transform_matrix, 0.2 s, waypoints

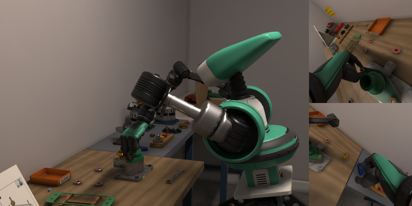R 466 -214 204, -1 1 -100, 100 1 -1, 14, tips 15 26 124, 15 67 125, 6 44 74, -10 40 66, -21 39 60. L 487 58 91, 1 0 -100, -42 -91 -1, 3, tips 13 -34 124, 16 -59 125, 6 -44 67, -9 -40 59, -21 -40 54. Base. Camera -102 1554 575, 31 -94 -17, -95 -31 1
right matrix: -0.008 1.000 -0.010 0.466 1.000 0.008 0.008 -0.214 0.008 -0.010 -1.000 0.204; gripper: 0.014; thumb: 0.015 0.026 0.124; index: 0.015 0.067 0.125; middle: 0.006 0.044 0.074; ring: -0.010 0.040 0.066; little: -0.021 0.039 0.060
left matrix: 0.908 -0.418 0.013 0.487 -0.418 -0.908 0.001 0.058 0.011 -0.006 -1.000 0.091; gripper: 0.003; thumb: 0.013 -0.034 0.124; index: 0.016 -0.059 0.125; middle: 0.006 -0.044 0.067; ring: -0.009 -0.040 0.059; little: -0.021 -0.040 0.054
base: 0.000 0.000 0.000

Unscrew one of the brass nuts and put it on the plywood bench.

right matrix: -0.008 1.000 -0.009 0.465 1.000 0.008 0.008 -0.214 0.008 -0.009 -1.000 0.205; middle: 0.006 0.043 0.073
left matrix: 0.698 -0.716 0.012 0.486 -0.716 -0.698 -0.003 0.058 0.011 -0.006 -1.000 0.090; gripper: 0.005; thumb: 0.013 -0.032 0.124; index: 0.016 -0.061 0.125; middle: 0.006 -0.044 0.068
